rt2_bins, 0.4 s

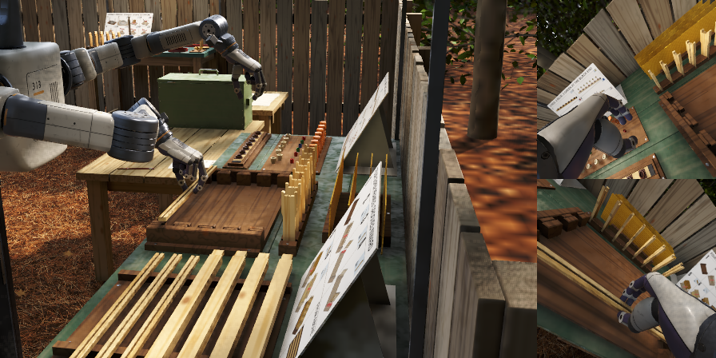R 436 135 64, 7 -4 -100, 100 -3 7, 14, tips 15 33 124, 23 61 125, 6 61 126, -10 43 56, -22 42 51. L 528 492 243, 0 0 -100, -100 3 0, 29, tips 15 -25 124, 24 -69 125, 6 -69 125, -10 -40 66, -21 -39 60. Base. Camera 858 -1440 603, -13 94 -30, 99 14 0

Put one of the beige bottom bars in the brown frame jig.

0 127 145 128 126 127 130 255 128 128 128 128 128 128 128 128 128 128 128 128 128 128 128 128 128 128 128 128 128 178 128 128 128 128 128 128 128 128 128 128 128 128 128 128 128 128 128 128
